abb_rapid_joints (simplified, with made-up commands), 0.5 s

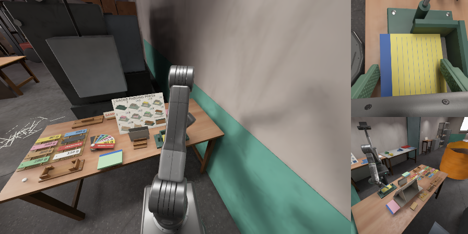R joints 14 56 86 44 54 27, 517 -34 50, 4 57 -82, 95 24 21, 94. Torso joints 531. Base. Camera -83 -9 763, 76 -7 -64, -10 -100 0
MoveAbsJ [14.0,55.5,86.5,43.7,54.2,26.7], v10, fine, tool0;
g_MoveTo 94.1;
Set_torso [531.4];
Set_base [0.0,0.0,0.0];

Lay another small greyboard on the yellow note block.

MoveAbsJ [13.9,55.5,86.4,43.5,54.5,27.0], v10, fine, tool0;
g_MoveTo 62.3;
